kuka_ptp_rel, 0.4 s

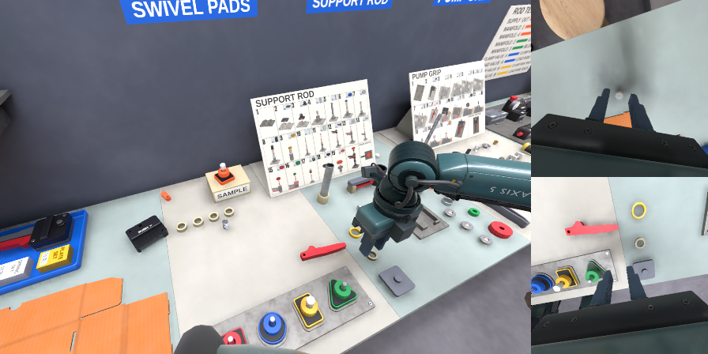R joints 71 76 -82 128 -100 85 -138, 338 -300 109, 0 0 -100, 18 -98 0, 26. L joints 58 88 -91 48 -71 58 -154, 264 774 38, 5 13 -99, 94 -34 0, 34. Torso joints 383. Base. Camera 111 -20 540, 74 -18 -65, -23 -97 0

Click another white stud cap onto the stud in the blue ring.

R: PTP_REL {A1 -0.01, A2 0.06, A3 0.00, A4 0.03, A5 -0.01, A6 -0.04, A7 -0.03}
L: PTP_REL {A1 -2.60, A2 -2.03, A3 -1.42, A4 -2.07, A5 3.37, A6 -2.99, A7 -1.53}
